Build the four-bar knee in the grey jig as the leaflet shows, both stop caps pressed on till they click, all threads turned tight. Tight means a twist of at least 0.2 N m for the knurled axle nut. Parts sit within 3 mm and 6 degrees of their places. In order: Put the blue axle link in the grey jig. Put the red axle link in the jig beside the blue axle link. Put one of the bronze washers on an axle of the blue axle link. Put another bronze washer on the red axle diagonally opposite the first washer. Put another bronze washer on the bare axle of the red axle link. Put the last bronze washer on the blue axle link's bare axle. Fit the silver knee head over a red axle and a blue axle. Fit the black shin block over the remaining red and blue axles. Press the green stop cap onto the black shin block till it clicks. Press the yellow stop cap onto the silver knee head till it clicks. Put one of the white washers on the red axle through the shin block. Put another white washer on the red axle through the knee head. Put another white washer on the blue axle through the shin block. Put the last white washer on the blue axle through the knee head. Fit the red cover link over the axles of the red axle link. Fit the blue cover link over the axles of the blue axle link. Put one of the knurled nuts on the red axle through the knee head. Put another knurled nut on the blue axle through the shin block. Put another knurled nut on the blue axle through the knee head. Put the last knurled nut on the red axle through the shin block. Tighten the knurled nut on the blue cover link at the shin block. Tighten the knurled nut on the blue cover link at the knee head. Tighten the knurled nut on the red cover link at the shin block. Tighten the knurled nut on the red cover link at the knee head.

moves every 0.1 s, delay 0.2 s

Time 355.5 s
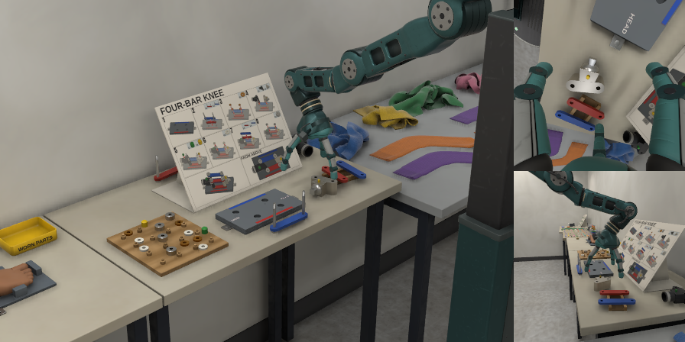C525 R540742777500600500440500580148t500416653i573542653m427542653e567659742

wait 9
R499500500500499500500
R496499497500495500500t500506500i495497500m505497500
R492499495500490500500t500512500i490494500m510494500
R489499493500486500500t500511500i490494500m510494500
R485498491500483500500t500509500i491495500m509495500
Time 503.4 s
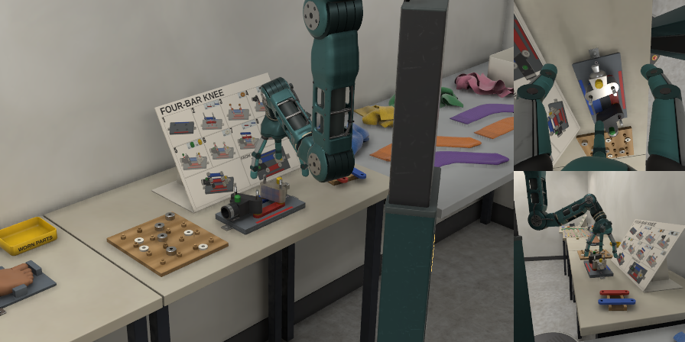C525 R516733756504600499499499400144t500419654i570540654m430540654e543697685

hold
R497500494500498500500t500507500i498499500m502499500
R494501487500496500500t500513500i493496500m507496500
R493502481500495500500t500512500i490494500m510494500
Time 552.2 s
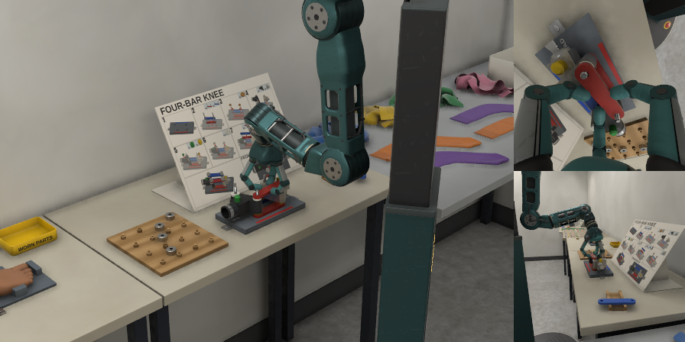C525 R507744741497600501470500405030t500477635i522513636m482510635e551696679

R500500500
R500502500
R500503500
hold
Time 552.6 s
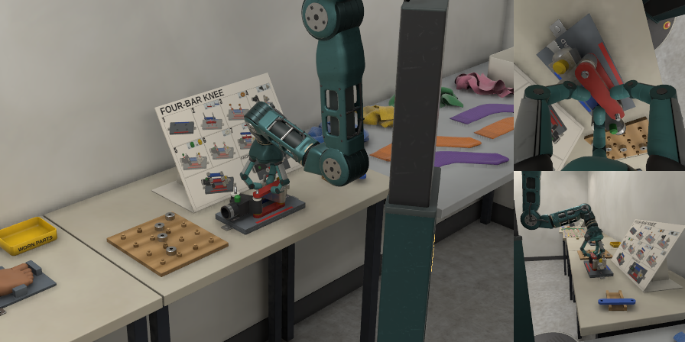C525 R507743741497600501470500405030t500477635i522513636m482510635e550696679

R500502500
hold
hold
hold
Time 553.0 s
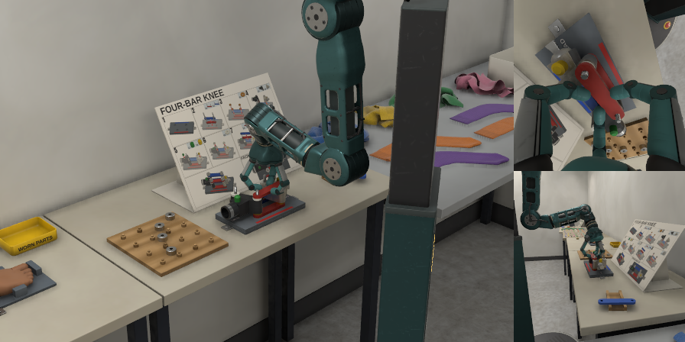C525 R507744741497600501470500405030t500477635i522513636m482510635e551696679

Rt500501499i493496496m503498498
R500501500500499500500t500497500i498499498m498501500
Rt500493502i503502500m493504502
R500500500500499500500t500492502i505503500m491505501
R500499500500500500500t500494502m491505502
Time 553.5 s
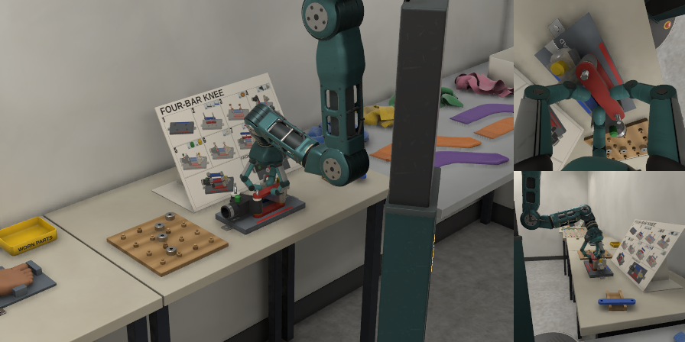C525 R507744741497600501470500405030t500477635i522513636m482510635e551696679

R500498500500501500500t500497500m496502500
R500494500m499501500
R500489500
R503483502500502500500
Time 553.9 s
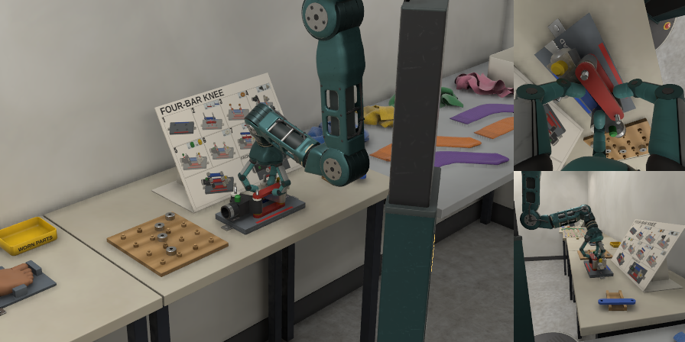C525 R507744741497600501470500405046t500468637i527516636m473516636e551696679

R507479504500506501500t500501500
R511483507502515502500
R514491508503524503500
R518497510507533506500
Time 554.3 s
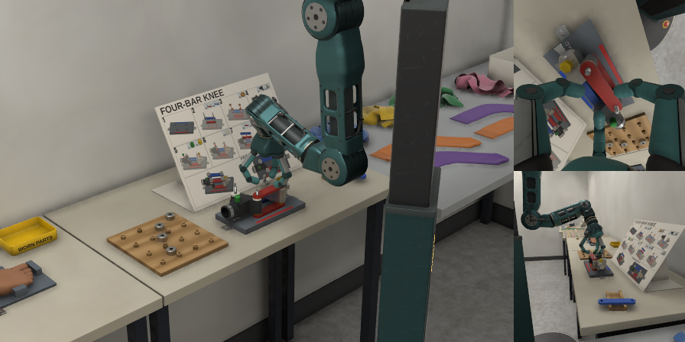C525 R509738742497600501466500406047t500468636i527516636m473516636e550696679

R520499511511539509500
R522501512513542511500
R523503513513543513500
R524504513512543514500
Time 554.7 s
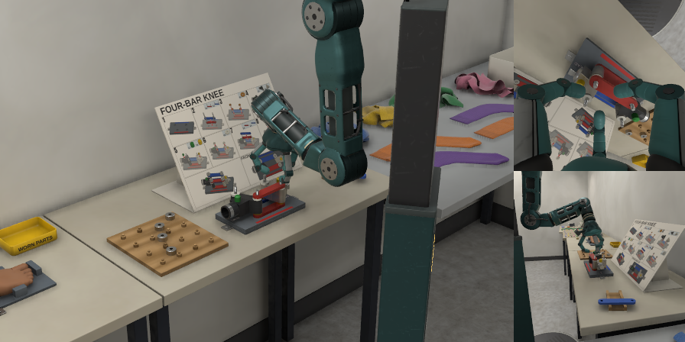C525 R516735747491599514428503430046t500469636i527516636m473516636e550696678

R523504513511543515500
R523504514510544517500
R524504514509544518500
R524504515508543519500
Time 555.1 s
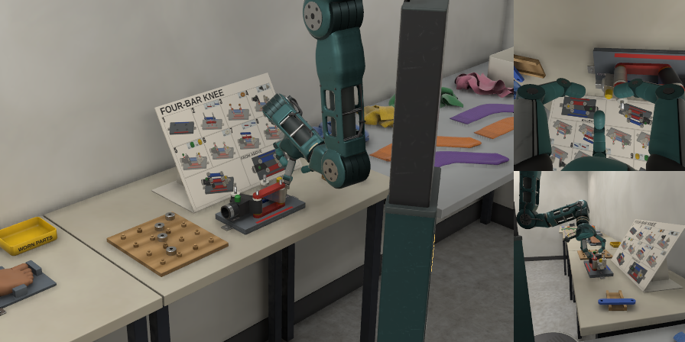C525 R525736753488591538401492486046t500469636i527516636m473516636e551695674

R523504516508542521500
R522504517508541522500
R522504518507541523500
R521503520504541524500
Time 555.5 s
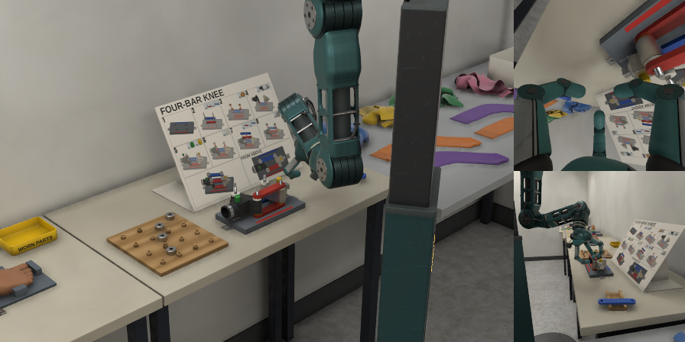C525 R536738759493583556418463544046t500469636i527516636m473516636e547695673

R520503521501540526500
R519503523501539527500
R518504524501539527500
R517504524501539527500
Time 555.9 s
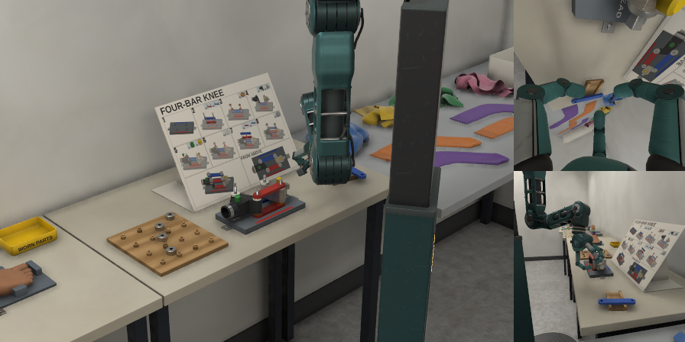C525 R545739768501577563474439575046t500469636i527516636m473516636e542696680

R516503524501539527500
R515503525498539527500
R515503525495539527500
R515502525492539526500
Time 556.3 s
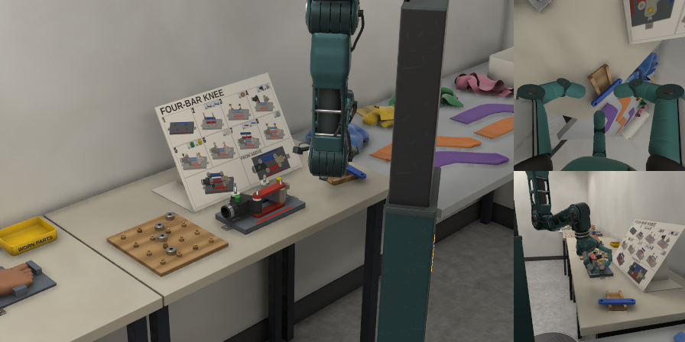C525 R553741778507578563542441569046t500469636i527516636m473516636e543697690

R514502525489539524500
R514502524485539522500
R513503523481538519500
R512504521478537516500
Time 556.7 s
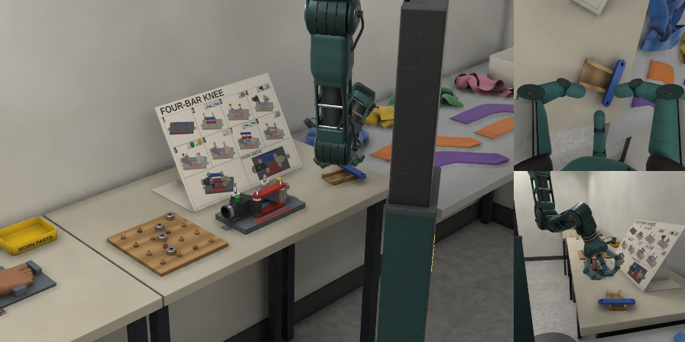C525 R559743788508587549590472534046t500469636i527516636m473516636e548695704

R511505520476535513500
R510506517480532509500
R509508514485528506500
R506514510492520503500
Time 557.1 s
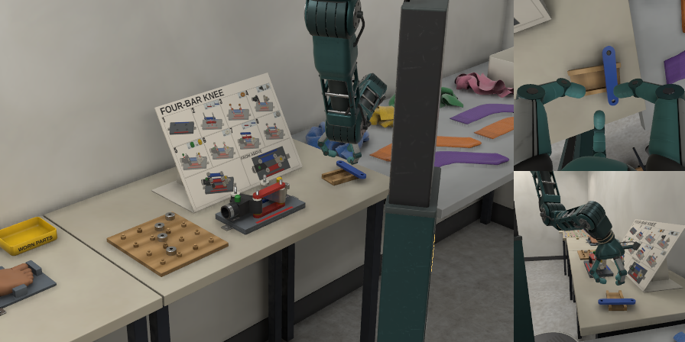C525 R564745797503599516599499484046t500469636i527516636m473516636e556687723

R505518508497511501500
R503513504499505500500
R501505501
hold
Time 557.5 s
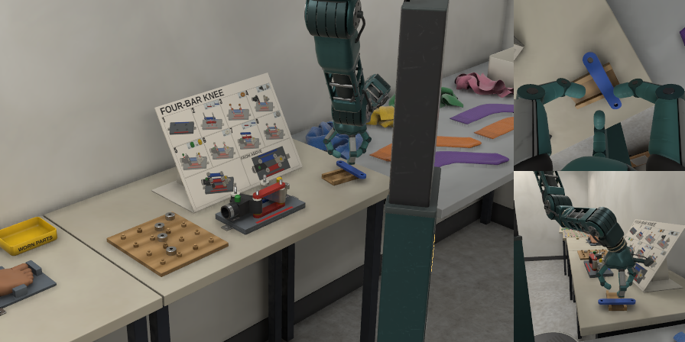C525 R567750802500600500589500455046t500469636i527516636m473516636e560681733

hold
R501503499
R502507498
R502511498
